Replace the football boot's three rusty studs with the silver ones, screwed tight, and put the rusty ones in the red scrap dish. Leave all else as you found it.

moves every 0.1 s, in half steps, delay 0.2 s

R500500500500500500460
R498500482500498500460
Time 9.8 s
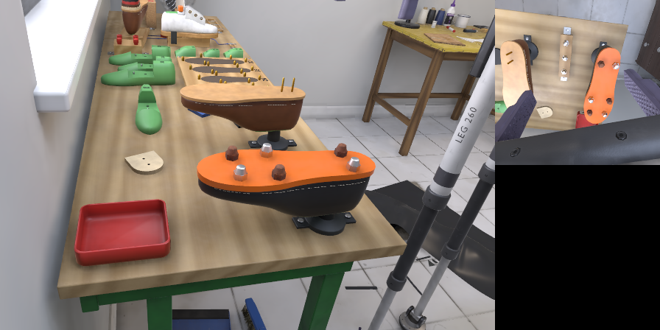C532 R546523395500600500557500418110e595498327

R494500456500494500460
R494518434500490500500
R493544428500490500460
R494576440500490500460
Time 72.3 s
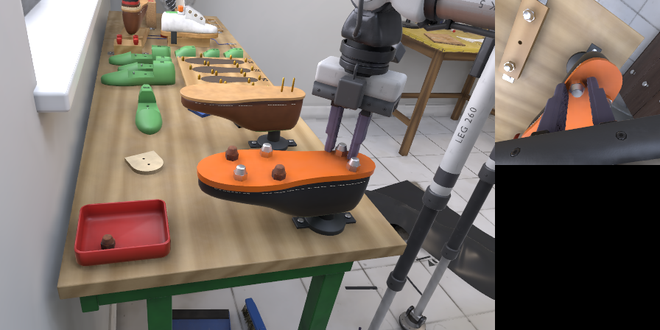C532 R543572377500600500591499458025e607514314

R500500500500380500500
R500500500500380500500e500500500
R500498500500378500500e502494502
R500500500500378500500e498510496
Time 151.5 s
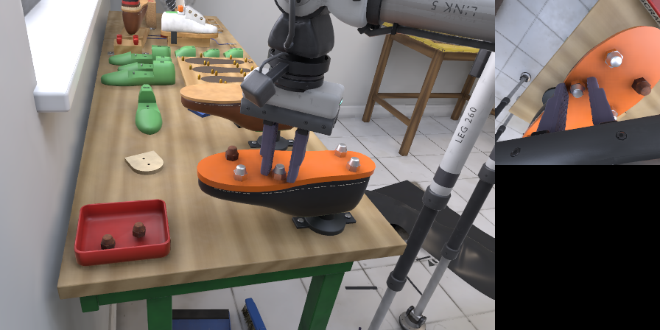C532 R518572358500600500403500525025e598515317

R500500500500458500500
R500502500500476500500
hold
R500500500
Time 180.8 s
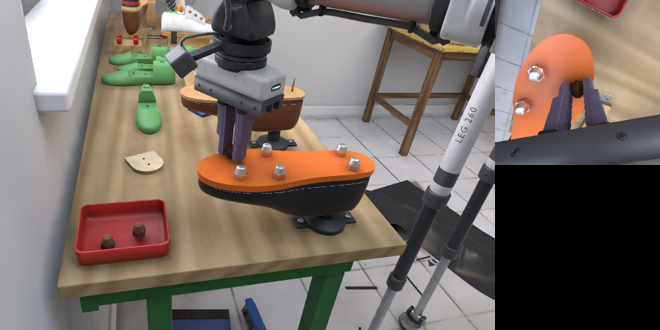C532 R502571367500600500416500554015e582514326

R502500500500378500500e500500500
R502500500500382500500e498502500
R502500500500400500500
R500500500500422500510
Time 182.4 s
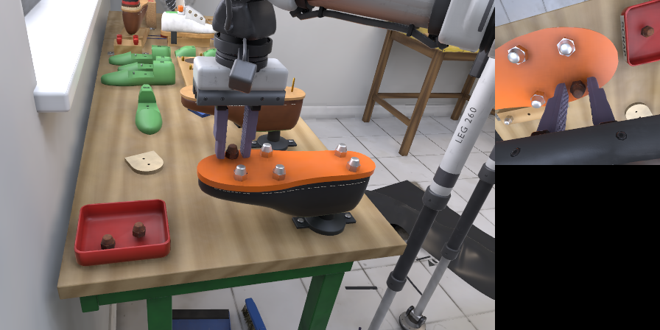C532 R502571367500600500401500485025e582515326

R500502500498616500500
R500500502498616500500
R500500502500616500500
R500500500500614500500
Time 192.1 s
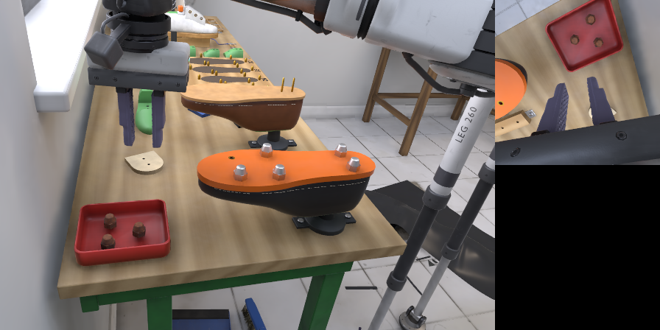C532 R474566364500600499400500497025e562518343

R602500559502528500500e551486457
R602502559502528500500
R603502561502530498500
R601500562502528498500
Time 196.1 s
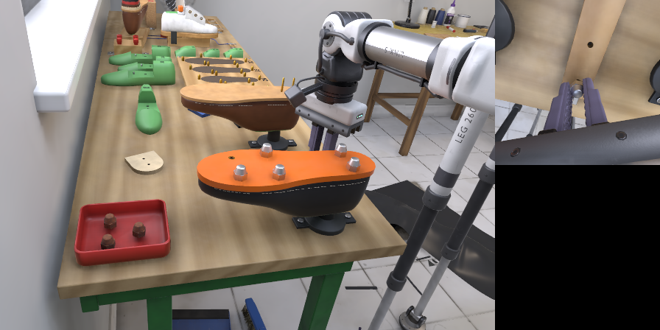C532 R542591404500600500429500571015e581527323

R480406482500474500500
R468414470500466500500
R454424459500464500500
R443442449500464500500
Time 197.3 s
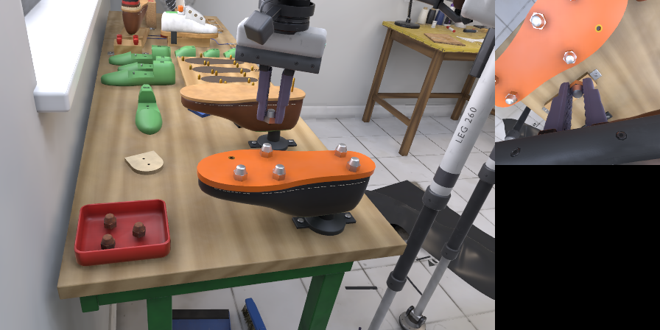C532 R513562377500600500401500517015e585514324

R461516465500466502500
R482510482500478502500
R493504495
hold
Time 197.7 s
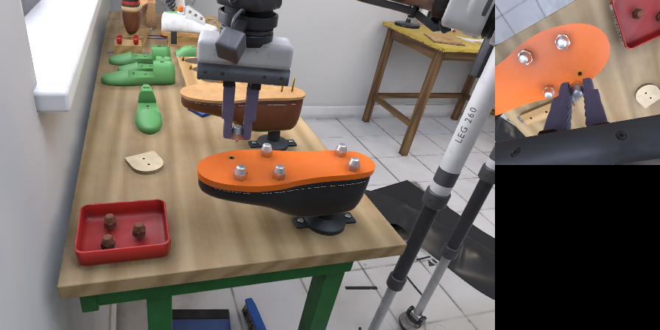C532 R502564368500600500400500493015e582514326

hold
hold
R500520500
R500538500
R500540500
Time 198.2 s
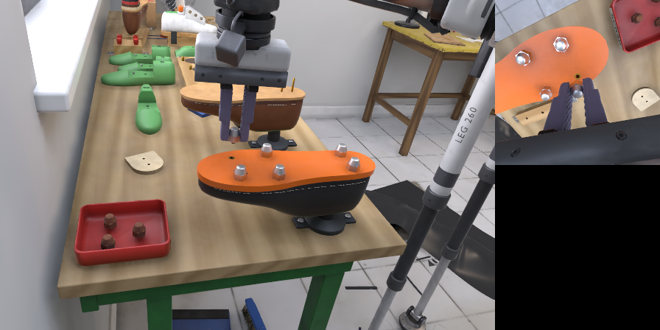C532 R502564368500600500400500492015e582515326

R498526500500506500500
R500510500498544500500
R500504500498588500500
R500504500500614500500
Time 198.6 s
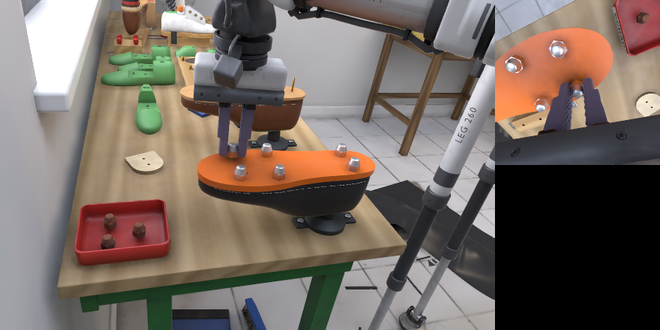C532 R502571367500600500400500493015e581518325

R500504502500618500500e493530495
R500504502500620498500
R500504502500620498500
R500504500500620498500
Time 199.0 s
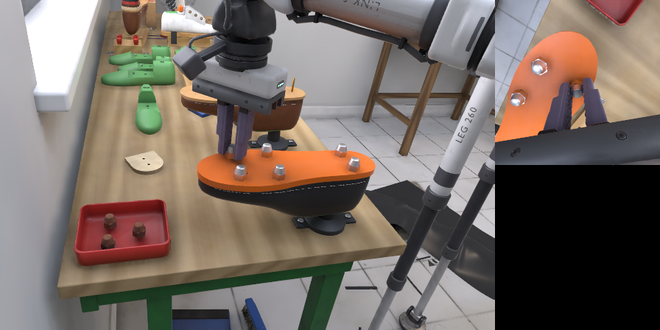C532 R502571367500600500418500557015e580521324

R502504500500620498500
R502504500500620498500
R502504502500620498500
R500502502500620498500
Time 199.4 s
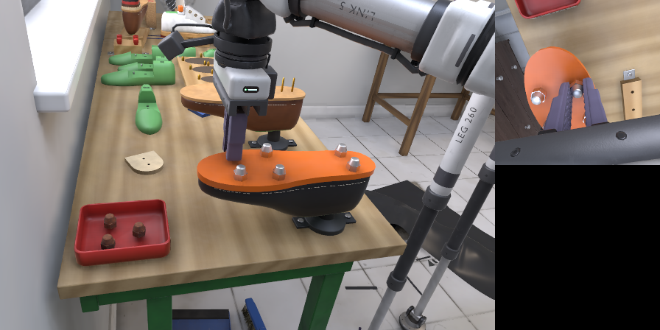C532 R502571367500600500485500599015e580525324

R500502500500620498500
R500502500500620498500
R502502500500620500500e502494500
R500502500500618500500
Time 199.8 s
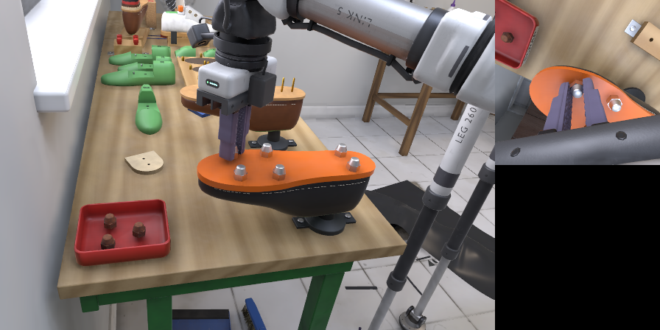C532 R502571367500600500562500579015e579528324

R500502500498618498500
R500502500498618498500
R500502500500620500500
R500502500500620500500e504488499
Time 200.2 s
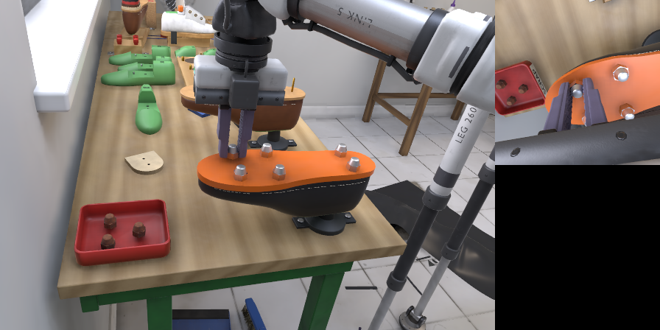C532 R502571368500600500600500509015e579528324

R500502500500618498500
R500502500500618498500
R500502500500618500500
R500502500500618500500
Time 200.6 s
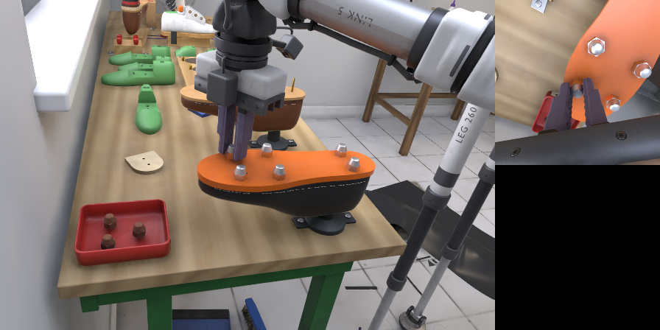C532 R502571367500600500574500433015e579528324

R500502500500616500500
R500502500500600500500
R500502500498576500510
R500502502498542500500
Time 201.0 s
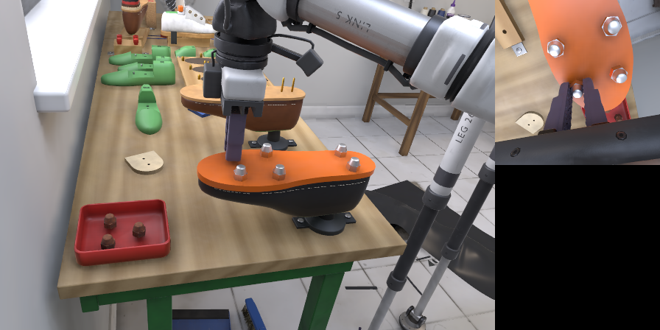C532 R502571367500600500503500400015e579530323

hold
R500502502500504498500
hold
R498500500500500500500
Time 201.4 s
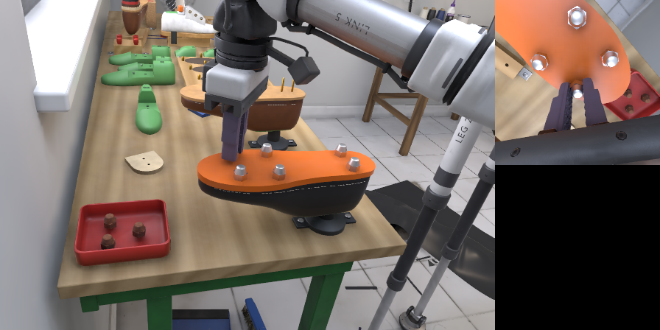C532 R502571367500600500468500405015e578531323

R500500500500490502500
R500498500500452502500
R500500500500410500500
R500500498500386500500
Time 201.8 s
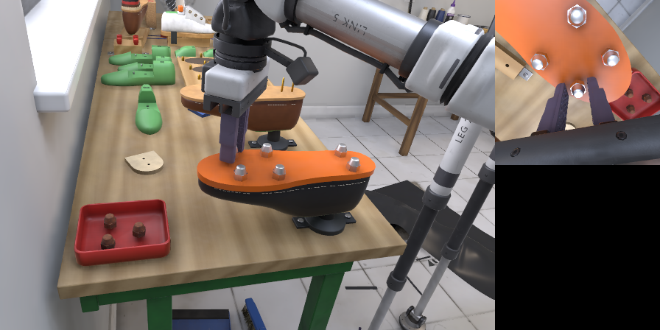C532 R502571368500600500469500405025e578531324

R500500500500380500500
R500498500500378500500
R500500500500378500500
R500500500500378500500
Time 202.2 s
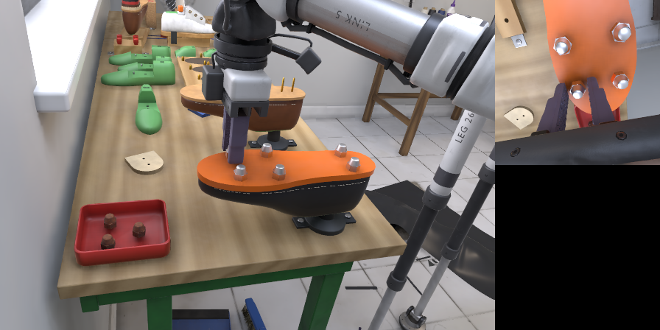C532 R502571367500600500537500407025e579529324

R500500498500380502500
R500500500500380502500
R500500500500378502500
R500498500500378500500
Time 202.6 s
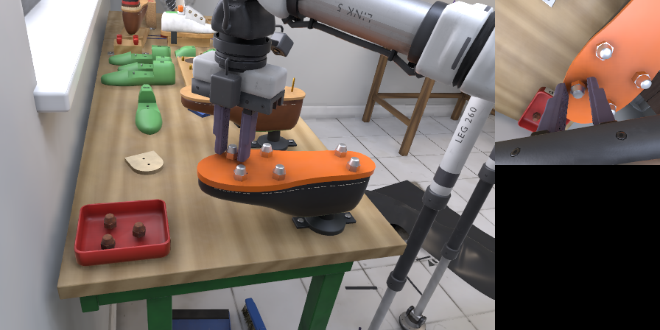C532 R502571368500600499594500465025e579525324

R500500498500378500500
R500500500500380502500
R500500500500380502500
R500498500500378500500
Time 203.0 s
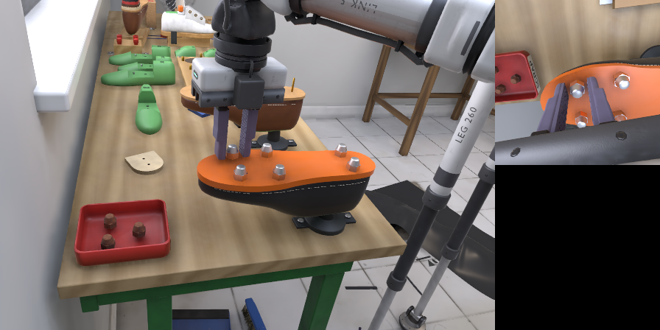C532 R502571368500600499589500546025e580521325

R500498500502378500500
R500500500500378502500
R500500498500380502500
R500500500500380500500e502498500
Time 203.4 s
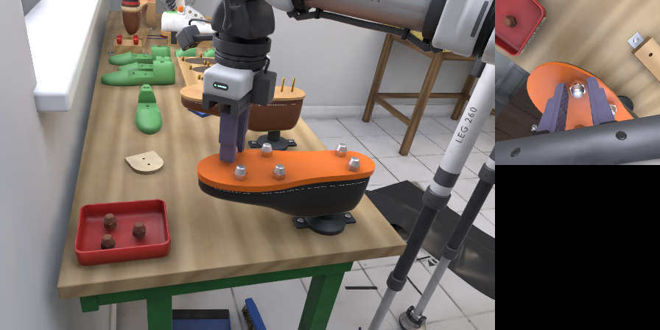C532 R502571368500600500525500597025e581516326

R500500500500380500500e500506498
R500502500500378500500e500506498
R500500500500378500500e500504498
R500498500500378502500
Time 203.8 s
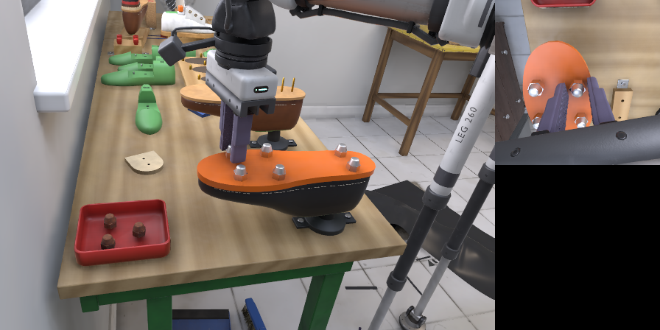C532 R502571368500600500446500584025e582514326

R500500500500384500500e502490504
R500500500500406500500e500504500
R500500500500432500482e497518494
R500500500500458500500
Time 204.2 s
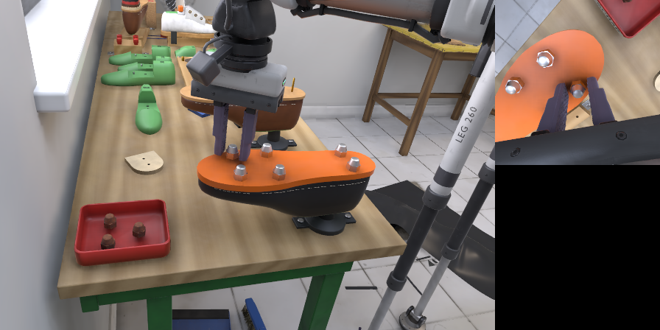C532 R502571367500600500401500517025e582513326

R500500500500476500500
R500500500500490500500
hold
hold
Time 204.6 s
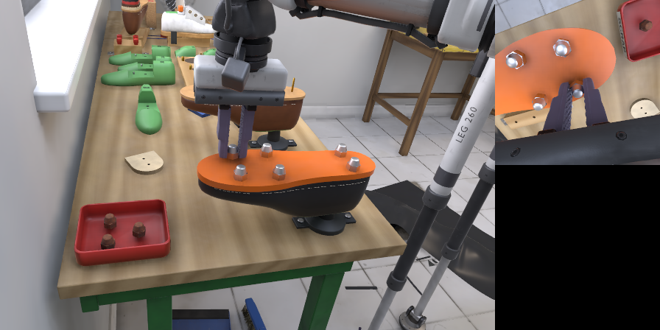C532 R502571367500600500402500482016e582515326

hold
hold
R500500500500546500500
R500502500500592500500
R500502500500620500500
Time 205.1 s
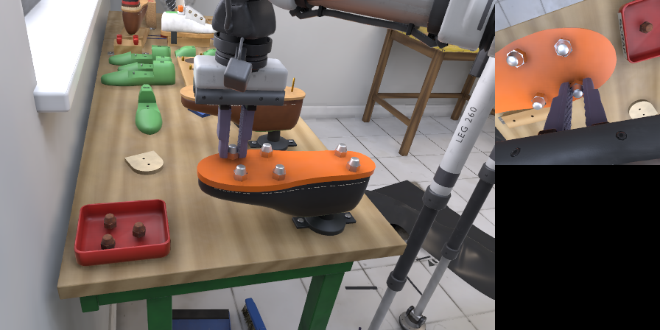C532 R502571367500600500402500482015e582515326

R500502502500620500500
R500502502500622500500
R500502502500622500500
R500502502500622498500
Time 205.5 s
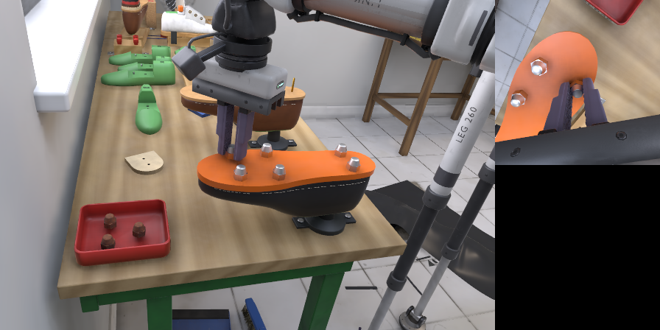C532 R502571367500600500418500557015e581519325

R502502500500620500500e494526497
R502502500500620500500
R502502500500622500500
R502502500500622498500
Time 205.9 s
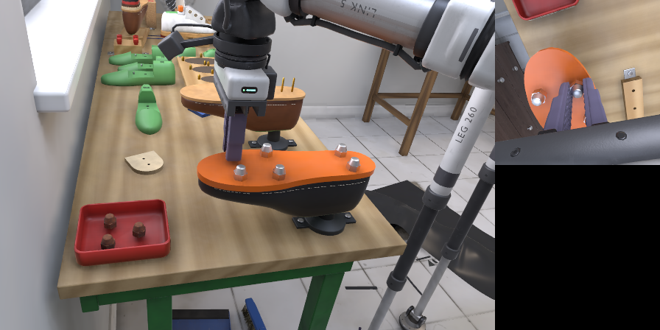C532 R502571367500600500488500599015e580523324

R502502500498622498500
R502502500500620500500
R502502500500622500500
R500502500500622498500
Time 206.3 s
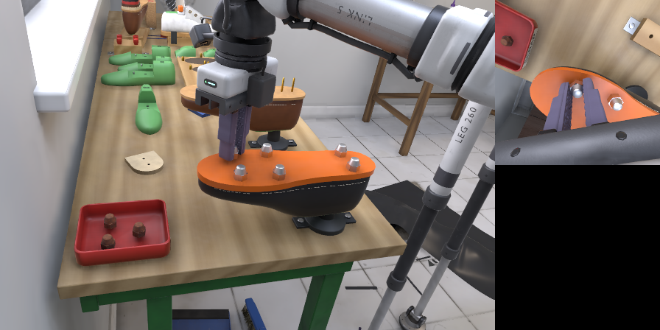C532 R502571368500600500565500576015e579527324

R500502500498622498500e500492502
R500502500500620500500
R500502500500620500500
R500502500500622500500
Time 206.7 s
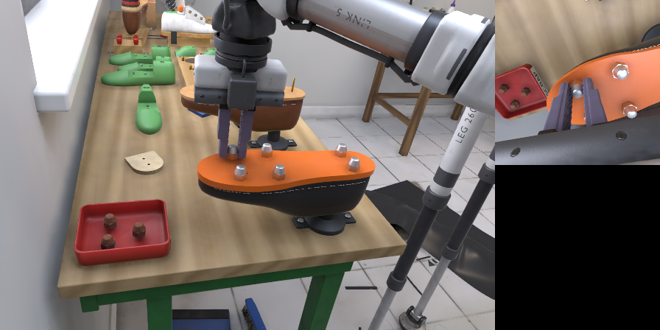C532 R502571368500600500600500502015e579529324

R500502500500622500500
R500502500500622500500e500486502
R500502500498620498500
R500502500498620500500
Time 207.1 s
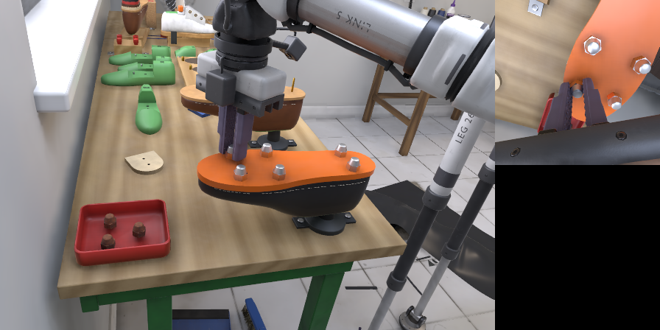C532 R502571367500600500569500428015e579530323

R500502500500618500500
R500502500500602500500
R500502500500578500510
R500502500500544500500
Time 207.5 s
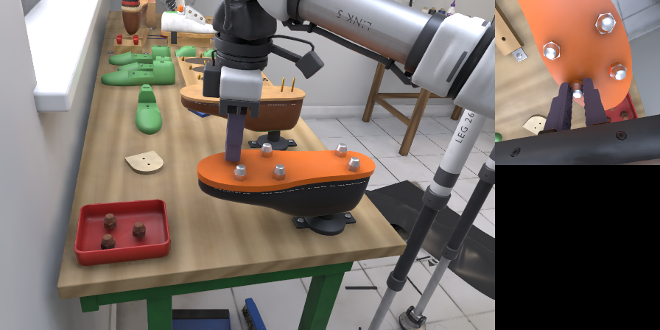C532 R502571367500600500495500400015e579529323

hold
hold
R498500500500492500500
R500498500500454500500
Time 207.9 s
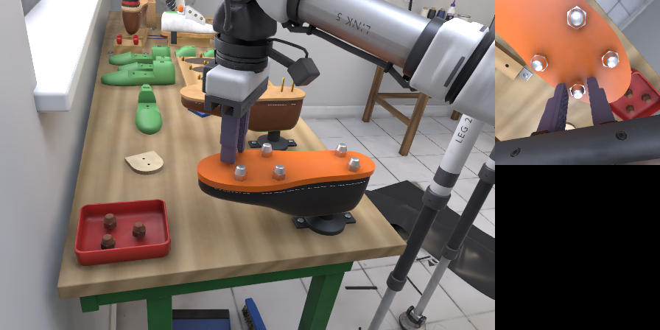C532 R502571367500600500468500405025e579531323

R500498502500410500500
R500500500500384500500
R500500500500380500500
R500500498500380500500
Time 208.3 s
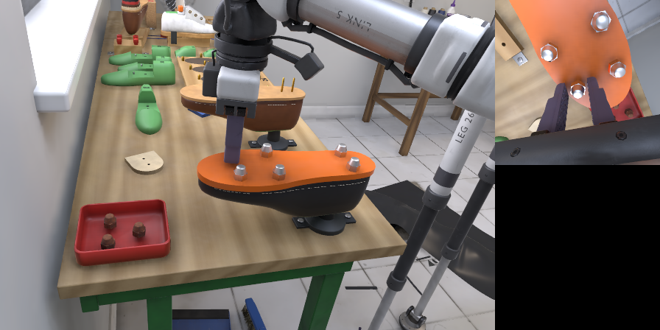C532 R502571368500600500507500400025e579529323

R500498500500378500500
R500500500500378500500
R500500500500378500500
R500500500500380502500
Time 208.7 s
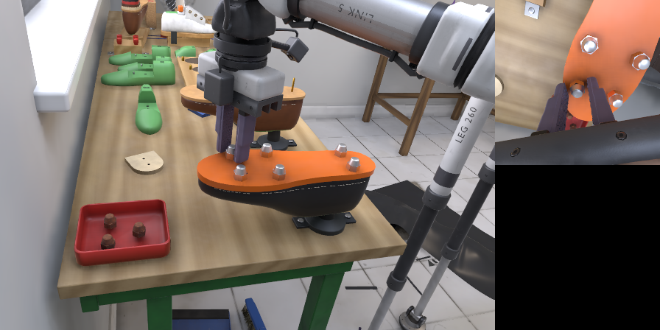C532 R502571367500600500579500438025e579526324

R500500500500380502500
R500500500500378500500
R500500500500378500500
R500500500500378502500
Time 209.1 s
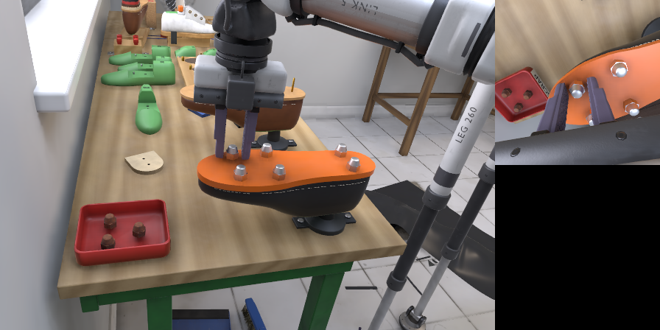C532 R502571368500600500599500516025e580522324

R500500500500380502500
R500500498500380502500
R500500500500380500500
R500500500500378500500e502494502
